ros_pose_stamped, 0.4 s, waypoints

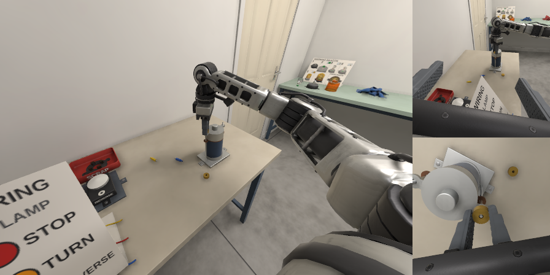R 525 -266 178, 1 0 -100, -78 63 -1, 23. L 332 315 444, 45 -87 -18, -87 -40 -29, 110. Base. Head -29 36. Camera 116 -42 477, 71 -39 -59, -49 -87 0
right_pose: {position: {x: 0.5246, y: -0.2663, z: 0.1776}, orientation: {x: -0.430, y: 0.903, z: -0.002, w: 0.003}}
right_gripper: {position: 0.0229}
left_pose: {position: {x: 0.3320, y: 0.3147, z: 0.4437}, orientation: {x: 0.592, y: -0.491, z: 0.589, w: 0.248}}
left_gripper: {position: 0.1100}
base: {forward: 0.0000, left: 0.0000, turn_left: 0.000}
head: {pan: -0.507, tilt: 0.627}

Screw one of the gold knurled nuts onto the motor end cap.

right_pose: {position: {x: 0.5240, y: -0.2664, z: 0.1759}, orientation: {x: -0.425, y: 0.905, z: -0.001, w: 0.005}}
right_gripper: {position: 0.0339}
left_pose: {position: {x: 0.3329, y: 0.3150, z: 0.4439}, orientation: {x: 0.592, y: -0.491, z: 0.589, w: 0.248}}
